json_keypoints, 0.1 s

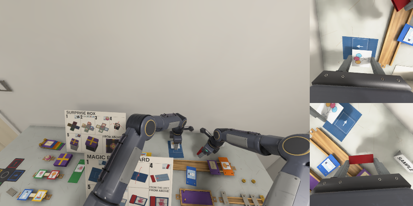R 566 -203 76, 14 20 -97, 83 -56 0, 74. L 594 -23 72, -1 0 -100, -98 -19 1, 57. Base. Camera 60 15 818, 78 15 -61, 19 -98 0
{"right": {"points": [549.4, -227.6, 192.0, 526.9, -176.6, 75.7, 604.7, -229.8, 75.6]}, "left": {"points": [595.3, -22.9, 192.1, 556.4, -30.1, 72.5, 632.1, -15.5, 71.8]}, "base": [0.0, 0.0, 0.000]}

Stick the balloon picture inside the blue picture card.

{"right": {"points": [549.6, -228.0, 191.8, 528.8, -178.2, 75.5, 603.2, -229.2, 75.3]}, "left": {"points": [605.2, -44.1, 192.2, 568.8, -51.1, 72.2, 641.5, -36.7, 72.2]}}
